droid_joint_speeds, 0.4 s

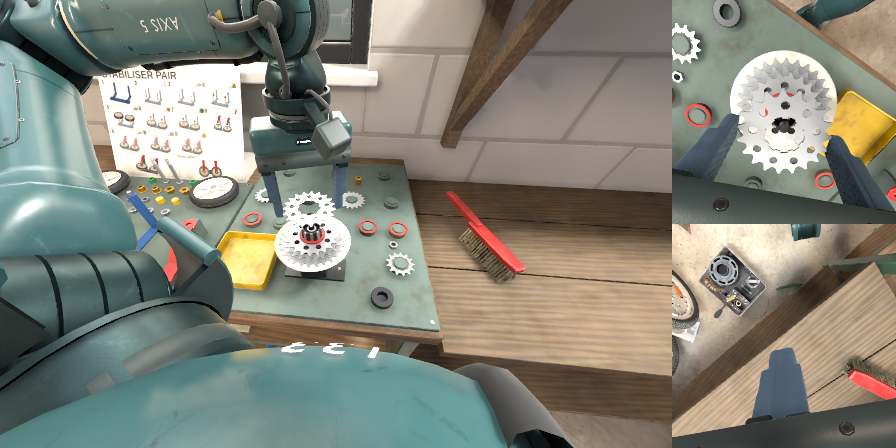R joints 134 62 -109 117 -63 100 -127, 361 -268 194, 0 0 -100, 0 100 0, 0. L joints 137 61 -108 132 -58 94 -65, 293 222 175, 0 0 -100, -72 69 0, 79. Torso joints 290. Base. Head 33 45. Camera 97 45 391, 59 39 -71, 55 -84 0

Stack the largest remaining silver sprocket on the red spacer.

[0.00, 0.00, 0.00, 0.00, 0.00, 0.00, 0.00, 1.00, -0.16, 0.05, -0.08, 0.13, -0.21, -0.14, 0.04, 0.38, 0.000, 0.000, 0.000, 0.000, 0.00, 0.00]
